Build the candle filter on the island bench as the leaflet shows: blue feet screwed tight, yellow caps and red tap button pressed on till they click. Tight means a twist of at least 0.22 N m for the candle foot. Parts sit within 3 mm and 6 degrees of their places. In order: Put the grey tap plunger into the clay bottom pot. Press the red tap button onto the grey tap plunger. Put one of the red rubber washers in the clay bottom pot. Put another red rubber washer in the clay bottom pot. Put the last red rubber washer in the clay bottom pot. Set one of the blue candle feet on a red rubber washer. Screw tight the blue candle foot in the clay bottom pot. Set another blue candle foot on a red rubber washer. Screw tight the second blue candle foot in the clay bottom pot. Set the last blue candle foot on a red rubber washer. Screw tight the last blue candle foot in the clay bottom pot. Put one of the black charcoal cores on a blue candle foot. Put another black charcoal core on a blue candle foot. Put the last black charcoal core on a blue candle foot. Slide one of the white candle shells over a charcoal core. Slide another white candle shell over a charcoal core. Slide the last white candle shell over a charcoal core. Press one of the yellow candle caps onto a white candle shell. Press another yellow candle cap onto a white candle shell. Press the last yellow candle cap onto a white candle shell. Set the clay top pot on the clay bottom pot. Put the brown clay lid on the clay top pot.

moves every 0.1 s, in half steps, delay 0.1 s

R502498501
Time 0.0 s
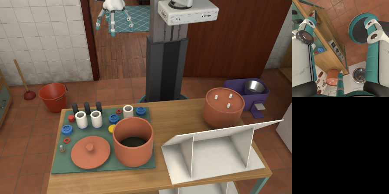C543 R460638534500600500596500527158t500410647i585472647m553573647r447573647l415472647e529532595

B501497500
B504491500
B507482500
B511472500
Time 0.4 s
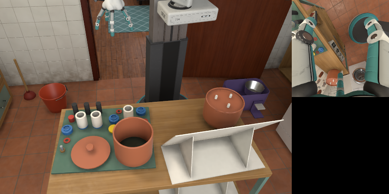C543 R458637532500600500596500527158t500410647i585472647m553573647r447573647l415472647e526532593

B514463500
B518455500
B520449500
B522444500
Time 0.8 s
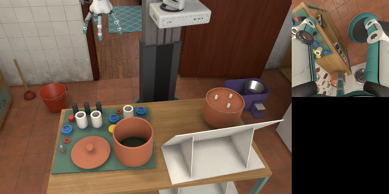C543 R439637518500600500596500527158t500410647i585472647m553573647r447573647l415472647e510532581

B523440500
B525437500
B525435500
B525436500
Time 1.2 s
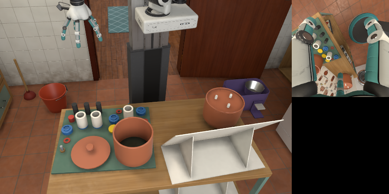C543 R418637502500600500596500527158t500410647i585472647m553573647r447573647l415472647e487532564

B525438500
B524441500
B521445500
B519451500
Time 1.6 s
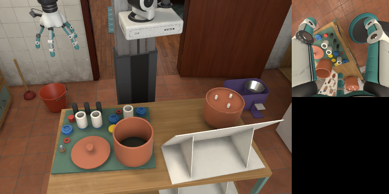C543 R396638485500600500596500527158t500410647i585472647m553573647r447573647l415472647e465532547

B516457500
B513465500
B510474500
B507484500
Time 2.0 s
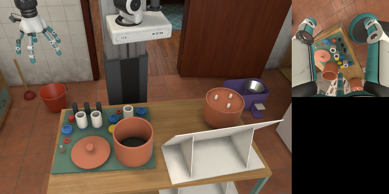C543 R382638476500600500596500527158t500410647i585472647m553573647r447573647l415472647e452532538

B503493500
hold
hold
hold
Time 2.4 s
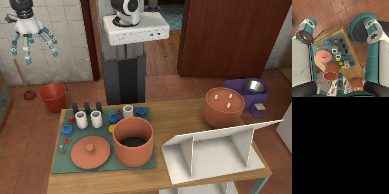C543 R382637475500600500596500527158t500410647i585472647m553573647r447573647l415472647e451532537

hold
hold
hold
hold
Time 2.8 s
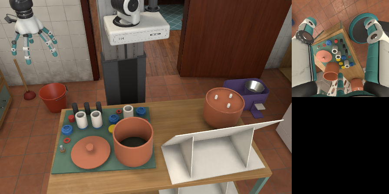C543 R381638475500600500596500527158t500410647i585472647m553573647r447573647l415472647e450533536

Rt500504500i498501499m499498499r496505497l502501499
Rt500509502i489504503m493491503r491513491l511504503
Rt500534507i480507505m487483505r490514490l520507505
Rt500534506i480507504m487483504r490514489l520507504
Rt500534503i479506503m487483503r491513489l521506503
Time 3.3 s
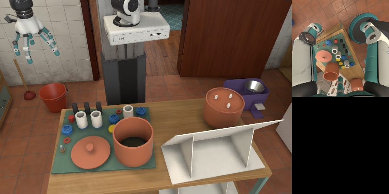C543 R381638475500600500596500527144t500439653i569478651m542558651r437586637l431478651e450532536

Rt500534498i479506501m488482501l521506501
Rt500529495i480506500m488483500l520506500
Rt500521494i480507498m488483499l519507499
Rt500511495i482506497m489485498l517506498
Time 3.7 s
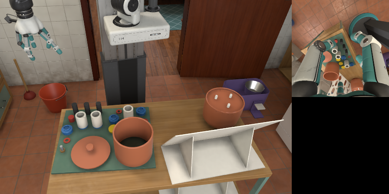C543 R381638475500600500596500527107t500477648i542486651m526536651r431595630l458486651e450532536

Ri484506498m490487498l516505498
Ri486505498m491488498l515505498
Ri487504498m491488498l514504498
Ri489503498m492488497l513504497
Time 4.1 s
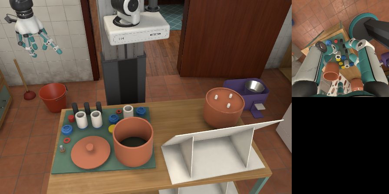C543 R381638475500600500596500527093t500480646i525492648m515521649r431595630l475492649e450532536

Ri493502498
hold
R502498501
hold
hold
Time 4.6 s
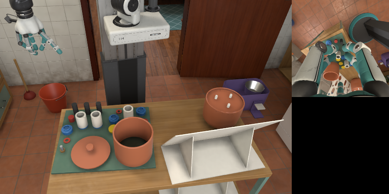C543 R381637475500600500596500527088t500480646i520493647m511515647r431595630l482494647e450532536

R510524480498522503500
R519550456495544506500
R526568439492558507500
R528574433491566508500
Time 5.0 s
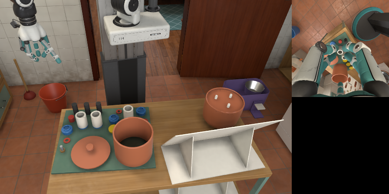C543 R385649465496600497600504493088t500480646i520493647m511515647r431595630l482494647e449534532

R529580431489570507500
R530580430487570507500
R530578430485570506500
R529578431483570505500
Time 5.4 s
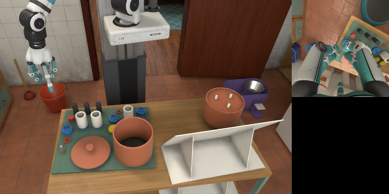C543 R391666449488599493583506444088t500480646i520493647m511515647r431595630l482494647e445540520

R527578430482568504500
R529578431482568504500
R526574434480566502500
R527572437480562502500
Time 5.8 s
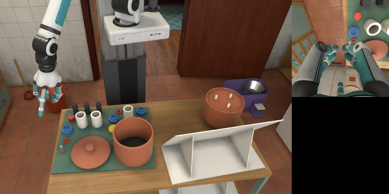C543 R396683434481597488545498411088t500480646i520493647m511515647r431595630l482494647e444549506

R526570439482560501500
R526568439480560500500
R524568440477560500500
R523568442477558500500
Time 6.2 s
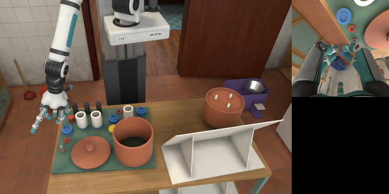C543 R401698420475595484503484401088t500480646i520494647m511515647r431595629l482494647e444560493

R525566443478556498500
R522558446478550498500
R518546458481540498500
R509524479488524499500
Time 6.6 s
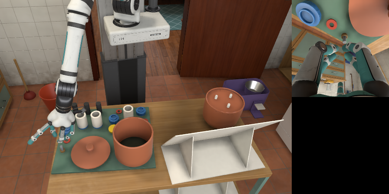C543 R405710410471594481473473408088t500480646i520494647m511515647r431595629l482494647e446572484

hold
hold
R500498503
R500506503
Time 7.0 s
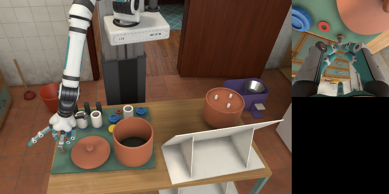C543 R405711409470593480469471410088t500480646i520493647m511515647r431595629l482494647e446573483

R499528504
R499544504
R499542504
R500528503
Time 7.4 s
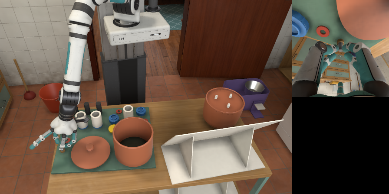C543 R405718410470593480469471409088t500480646i520494647m511515647r431595629l482494647e445579481

R500512503
hold
R500498503
hold
Rt500506500i494502500m494493499l508503499
hold
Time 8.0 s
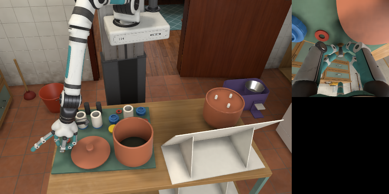C543 R405720410470593480469471409088t500480646i520494647m511515647r431595629l482494647e445580480

Rm496495500l507503500
Rl504501500
Rm498497500l505501500
Rm496495499l507502499
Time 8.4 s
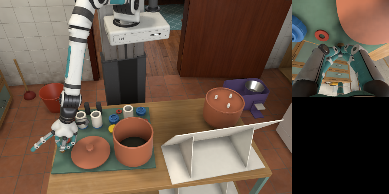C543 R405720410470593480469471409080t500485647i514495647m507510648r431595629l489496648e445580480

Rm495493497l508502497
Rm494492495l509503495
Rm493492494
Rt500501500i498501499m494494494l506502495
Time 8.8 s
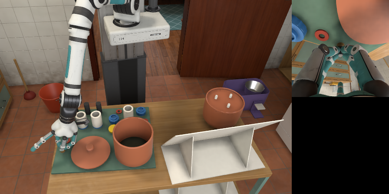C543 R405720410470593480469471409079t500485647i514495647m507509648r431595629l490496648e445580480

hold
hold
hold
R502486501
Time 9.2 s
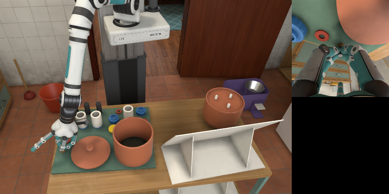C543 R405720410470593480469471409079t500485647i514495647m506509647r431595629l489496647e445580480

R502472501
R500458500
R500456503
R500470503
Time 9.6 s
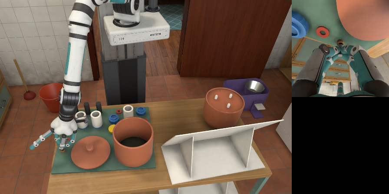C543 R405713410470593480469471410079t500485647i514495647m506509647r431595629l489496647e446575482

R500488503
hold
hold
R511466506
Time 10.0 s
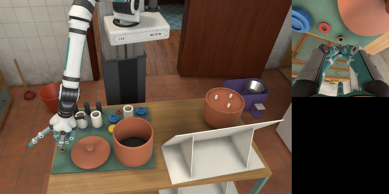C543 R405712410470593480469471409079t500485647i514495647m506509647r431595629l489496647e446574483

R526438513500498500500
R555436528500494500500
R581456539503490500500
R596472543504486498500
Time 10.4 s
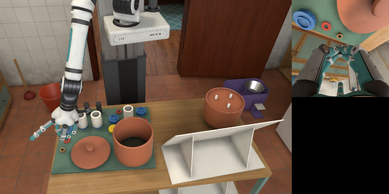C543 R413701413471593479472471409079t500485647i514495647m506509647r431595629l489496647e452562489

R599480545504482498500
R600482548504480498500
R600482548504480498500
R598482547502480497500
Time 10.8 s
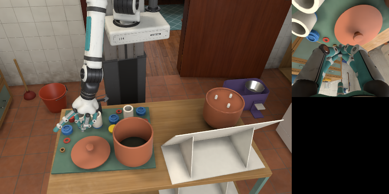C543 R435697423474594478484473405079t500485647i514495647m506509647r431595629l489496647e462553494

R598482547501480498500
R599482545503478500500
R601484546504478498500
R598484547502480497500
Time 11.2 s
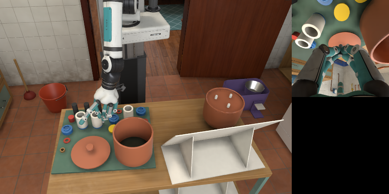C543 R459693433479595476501475403079t500485647i514495647m506509647r431595629l489496647e472546501

R598486547501480498500
R598488547501480498500
R598488547501478498500
R597490546501478498500
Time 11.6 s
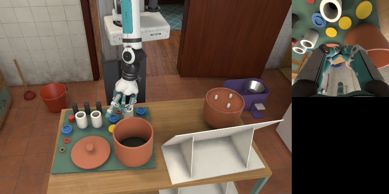C543 R481690443483595473516476404079t500485647i514495647m506509647r431595629l489496647e482542509

R598490547501480498500
R598492547501480498500
R598494547501478498500
R598496547501478498500
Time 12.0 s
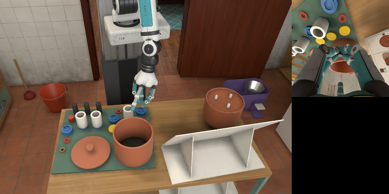C543 R502688453487595471531476408079t500485647i514495647m506509647r431595629l489496647e490539515

R597496546500480497500
R597498546500480497500
R597498546501480498500
R598500547500478500500
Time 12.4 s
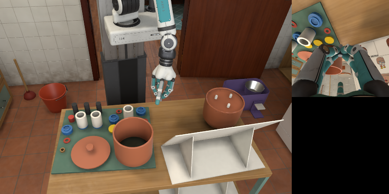C543 R524688462492595470544476413079t500485647i514495647m506509647r431595629l489496647e499539521

R598500547498478499500
R597502546498480499500
R595504544498480499500
R598504544498478499500
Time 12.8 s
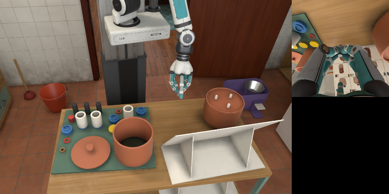C543 R546689472496594467557475422079t500485647i514495647m506509647r431595629l489496647e509541525

R598504547498478499500
R597502546498480499500
R595502547497480500500
R597502546497480500500
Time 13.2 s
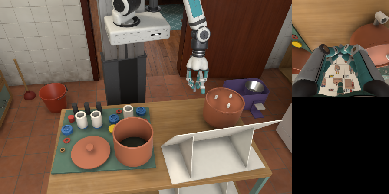C543 R568690481501594465568474432079t500485647i514495647m506509647r431595629l489496647e519545530

R595508544497480500500
R587524541500486500500
R574540535
R548556523
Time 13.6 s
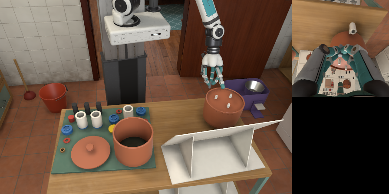C543 R587695490503594465575474439079t500485647i514495647m506509647r431595629l489496647e530553533

R521560512
R503538505
R498512503
hold
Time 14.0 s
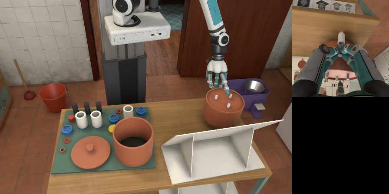C543 R590704491504594465575474439079t500485647i514495647m506509647r431595629l489496647e536559533

hold
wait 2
R496496499
hold
hold
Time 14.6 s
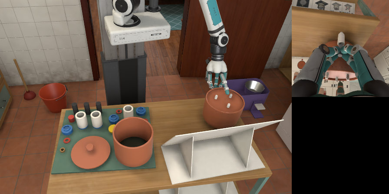C543 R590703491504594465575474439079t500485647i514495647m506509647r431595629l489496647e536559532

R496498502
hold
hold
R502506501498500503500
R504514501498500506500
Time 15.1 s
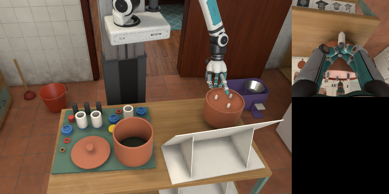C543 R590704491502593464575475439079t500485647i514495647m506509647r431595629l489496647e536559532

R502520501
R499520502
R497512500
hold
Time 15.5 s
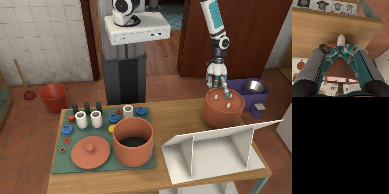C543 R590708491501593464576476439079t500485647i514496647m506509647r431595629l489496647e539563532

hold
hold
Rt500488498i508497500m505507501l492497501
hold
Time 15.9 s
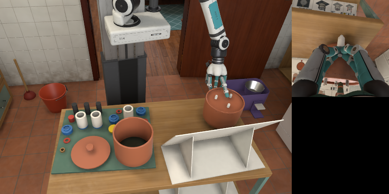C543 R590708491501593464576476439084t500480646i516495646m507511647r431595629l487495647e539563532

Rt500488497i508497500m505507500l492497500
Rt500490501i509497500m505507500l491498500
Rt500494502i509497501m505507500l491498500
Rt500498502m506507500l492498500
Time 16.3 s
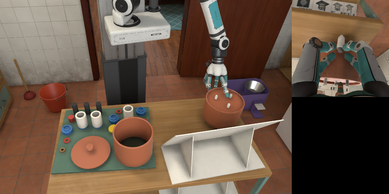C543 R590708491501593464576476439099t500468646i527491647m514519647r431595629l476492647e539563532

Rm504505500
Ri501500500l498500499
hold
hold
R493464499
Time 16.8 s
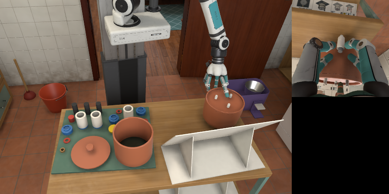C543 R590708491501593464576476439102t500469646i529491647m517523647r431595629l473491646e539563532

R484432498
R459418493502500501500
R433428491504504501500
R416452484508516493500
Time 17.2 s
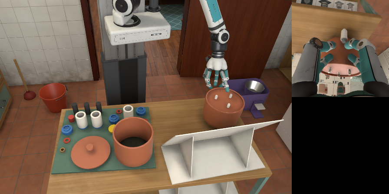C543 R585695490501594465576476439102t500469646i529491647m517523647r431595629l473491646e528551533

R404480480508532486500
R401496480512552481500
R402502482516564477500
R402502482516570477500
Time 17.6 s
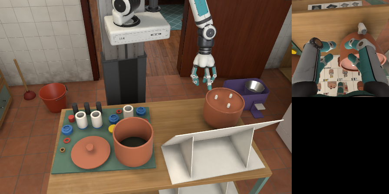C543 R563691486504596473546475415102t500469646i529491647m517523647r431595629l473491646e515543530

R402502482516572477500
R402502482516574480500
R404504480516572482500
R405504481516572487500
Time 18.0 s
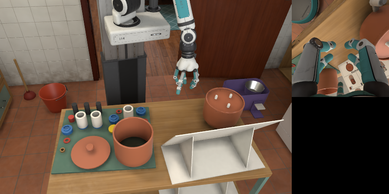C543 R545692482507598481498481402102t500469646i529491647m517523647r431595629l473491646e505540525

R404504483516572487500
R404502483514574488500
R402502482513574490500
R402502482513574490500
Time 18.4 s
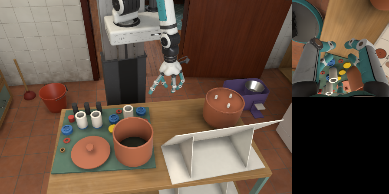C543 R522693478508599489440496420102t500469646i529491647m517523647r431595629l473491646e495538520

R402504482513574493500
R402504482513574493500
R404504483511574493500
R404504483511574493500
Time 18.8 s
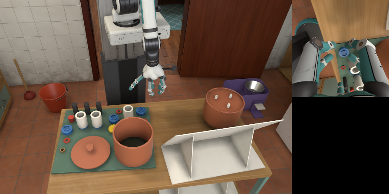C543 R504694474510599493410507458102t500469646i529491647m517523647r431595629l473491646e484538516

R402504482512574494500
R401506483513574493500
R403506484513574493500
R404504483513572493500
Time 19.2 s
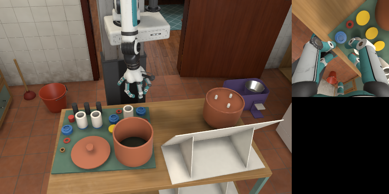C543 R484695470514599497402514513102t500469646i529491647m517523647r431595629l473491646e472540511

R404504483516572492500
R402504482516572492500
R404504480519572492500
R405504481522572492500
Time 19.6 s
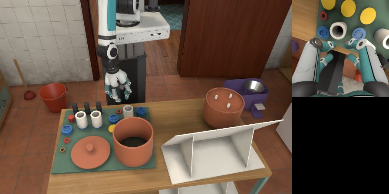C543 R461696465520598500429514569102t500469646i529491647m517523647r431595629l473491646e459543508

R404504483523572493500
R404504483525572494500
R404504483526572493500
R405504481529570492500
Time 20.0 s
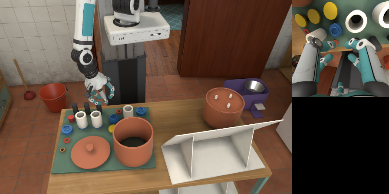C543 R440697462528596506476502597102t500469646i529491647m517523647r431595629l473491646e446549504

R405504481532570495500
R407504483534570496500
R406506484535566497500
R404508483534558499500
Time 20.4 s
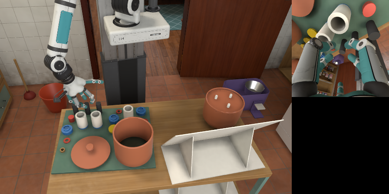C543 R422698458536593511520480596102t500469646i529491647m517523647r431595629l473491646e432560500

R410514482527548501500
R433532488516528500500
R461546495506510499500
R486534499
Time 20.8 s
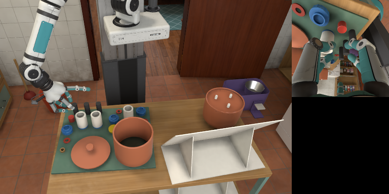C543 R405705455542589516546464581102t500469646i529491647m517523647r431595629l473491646e423573497

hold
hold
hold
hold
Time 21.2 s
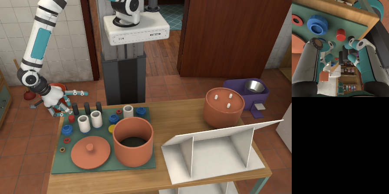C543 R404707454541590516546464581102t500469646i529491647m517523647r431595629l473491646e422574496

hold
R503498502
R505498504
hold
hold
